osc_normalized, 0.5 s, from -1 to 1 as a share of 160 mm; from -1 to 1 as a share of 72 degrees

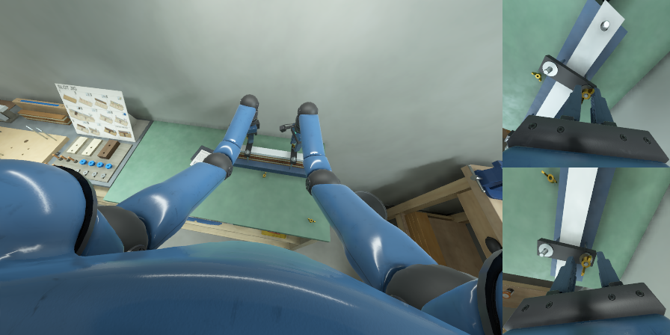R 670 -122 157, 0 0 -100, 91 40 0, 40. L 673 118 160, 0 0 -100, 92 40 0, 21. Base. Camera 98 12 854, 50 9 -86, 17 -99 0

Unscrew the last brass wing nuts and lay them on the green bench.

[0.000, 0.000, 0.000, 0.000, 0.000, 0.000, 1.00, 0.006, -0.001, -0.002, 0.002, 0.003, -0.001, 1.00, 0.001, -0.002, 0.000]
